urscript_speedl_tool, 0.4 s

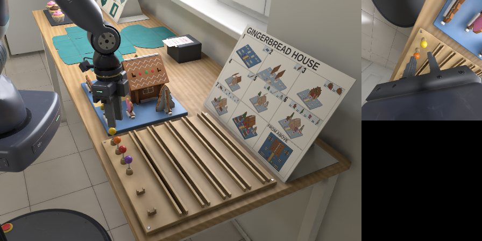R -172 526 773, 4 100 -9, 28 8 96, 32. Base. Camera 620, 0 57 83, 100 -1 0

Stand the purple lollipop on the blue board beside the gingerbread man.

speedl(in_tool([-0.070, -0.094, 0.018, 0.06, -0.10, -0.72]), a=5)
rq_move(181)
set_base([0.000, 0.000, 0.000])
